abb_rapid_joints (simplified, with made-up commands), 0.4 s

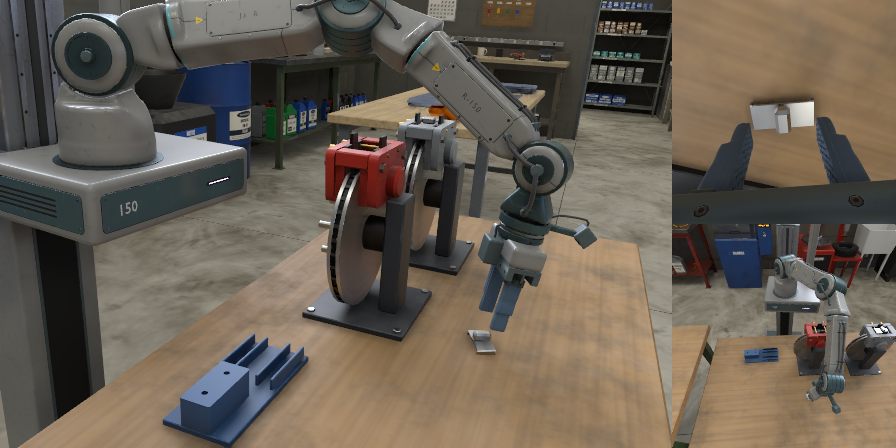R joints -32 74 -32 62 33 62 -31, 657 165 804, -15 -8 -99, 51 -86 0, 50. Torso joints 583. Base. Camera 823 -643 1195, -45 83 -32, 87 49 5
MoveAbsJ [-31.6,73.9,-31.8,61.9,32.8,62.2,-31.2], v10, fine, tool0;
g_MoveTo 49.7;
Set_torso [582.8];
Set_base [0.0,0.0,0.0];

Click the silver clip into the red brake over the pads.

MoveAbsJ [-31.4,74.2,-31.7,61.6,32.7,62.2,-31.0], v10, fine, tool0;
